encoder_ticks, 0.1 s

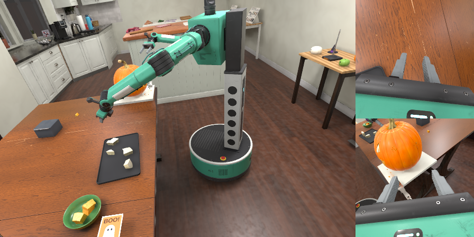R joints 60 31 -45 67 113 -72 -66, 745 -134 1050, 8 90 -42, 100 -9 0, 70. L joints 80 92 -108 81 -56 30 -23, 521 713 890, 60 -13 -79, 10 -97 23, 34. Torso joints 672. Base. Camera -406 1409 1489, 42 -73 -54, -89 -43 -12
2729,2397,1535,2808,3333,1225,1295,70,2959,3093,820,2971,1416,2394,1783,34,672,0,0,2048

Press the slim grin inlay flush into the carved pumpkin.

2729,2397,1535,2807,3333,1225,1295,70,2942,3121,843,2943,1333,2481,1845,34,672,0,0,2048
